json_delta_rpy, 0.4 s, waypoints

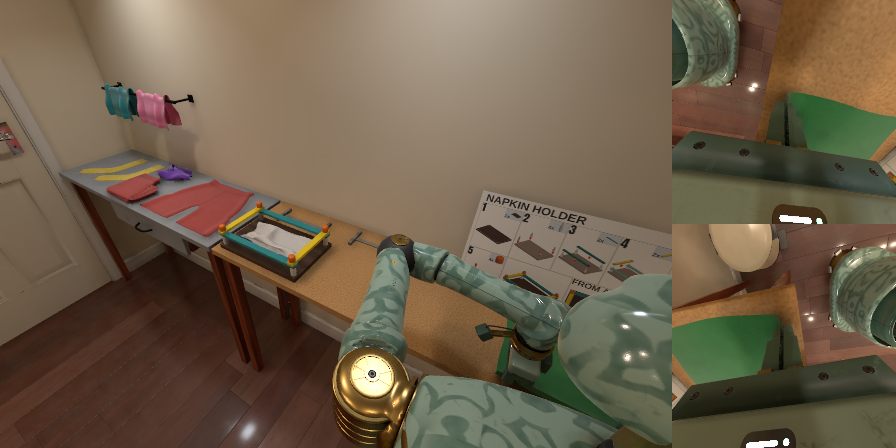R 422 -164 32, 6 1 -100, -100 -3 -6, 2. L 424 39 32, 6 0 -100, 100 4 6, 2. Base. Camera -81 166 687, 69 44 -57, 53 -84 0

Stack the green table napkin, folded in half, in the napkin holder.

{"right": {"position": {"x": 77.4, "y": 2.9, "z": 143.1}, "rotation": {"roll": 0.4, "pitch": -7.1, "yaw": 0.5}, "grip": 0.03}, "left": {"position": {"x": 77.2, "y": 3.1, "z": 142.4}, "rotation": {"roll": 0.4, "pitch": -7.1, "yaw": -0.2}}, "base": {"forward": 0.1, "left": -0.1, "turn_left": 0.0}}
